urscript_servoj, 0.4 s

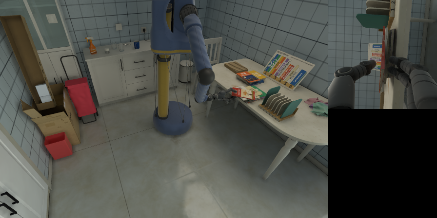R joints 23 63 -105 102 78 0 -126, 557 -408 795, 97 24 0, 0 0 -100, 33, tips 0 -29 177, 15 27 178, -15 27 178. Torso joints 817. Base. Camera -89 -1807 1754, -2 77 -64, 100 3 1
servoj([0.4093, 1.1022, -1.8372, 1.7749, 1.3658, -0.0003, -2.2014])
rq_move(200)
set_thumb([0.000, -0.029, 0.177])
set_index([0.015, 0.027, 0.178])
set_middle([-0.015, 0.027, 0.178])
set_torso([0.817])
set_base([0.000, 0.000, 0.0000])

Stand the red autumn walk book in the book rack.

servoj([0.4112, 1.1048, -1.8396, 1.7787, 1.3621, -0.0021, -2.2029])
rq_move(216)
set_thumb([0.000, -0.024, 0.177])
set_index([0.015, 0.022, 0.178])
set_middle([-0.015, 0.023, 0.178])
set_base([0.000, 0.000, 0.0002])
